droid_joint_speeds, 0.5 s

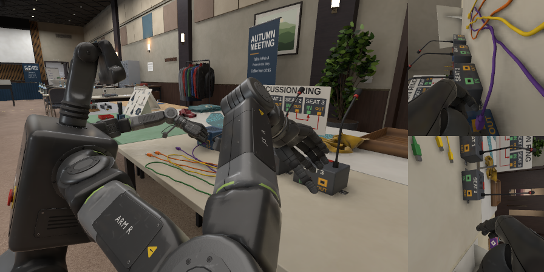R joints 123 89 -72 127 69 -83 -6, 469 -437 166, 31 -60 -74, 89 46 0, 96, tips 15 -12 123, 21 106 124, 4 106 125, -13 107 122, -28 104 102. L joints 95 53 -69 75 116 -48 -97, 717 262 42, 72 -10 -69, 3 99 -11, 20, tips 15 -22 124, 15 -70 126, 7 -43 69, -10 -41 61, -21 -40 55. Torso joints 110. Base. Camera 15 -660 365, 58 77 -24, 80 -60 0

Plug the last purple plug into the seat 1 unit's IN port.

[0.01, 0.00, 0.01, 0.00, 0.01, -0.01, 0.00, 0.00, 0.000, 0.000, 0.000, 0.000, 0.000, 0.000, 0.000, 0.000, 0.000, 0.000, 0.000, 0.000, 0.000, 0.000, 0.000, 0.18, 0.12, -0.14, 0.23, -0.11, 0.08, 0.34, 0.81, 0.000, 0.000, 0.000, 0.000, 0.000, 0.000, -0.001, 0.001, 0.005, 0.000, 0.002, 0.004, -0.001, 0.002, 0.006, -0.002, 0.000, 0.000, 0.000]
